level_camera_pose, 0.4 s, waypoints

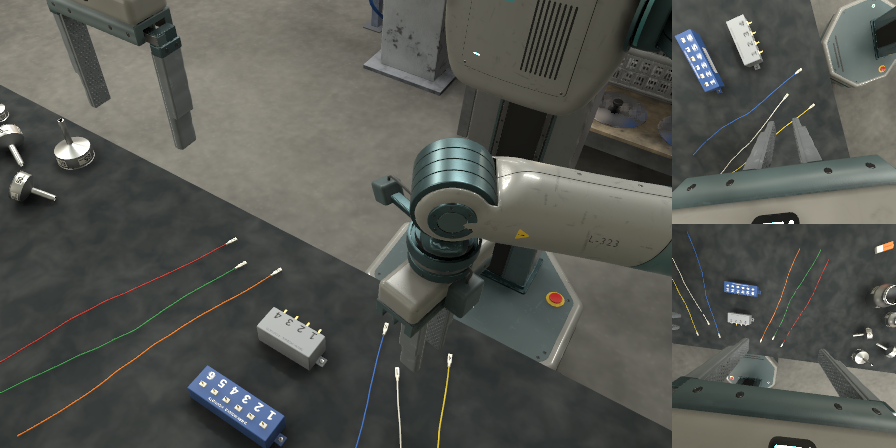R -226 419 557, 0 100 0, -83 0 55, 128. L 102 619 371, 0 100 0, 71 0 70, 32. Camera 1566, 0 74 68, 100 0 0
R444605389500600500417500555128 L525655343500600500571500570032

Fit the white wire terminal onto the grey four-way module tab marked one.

L522667348500600500598500520022
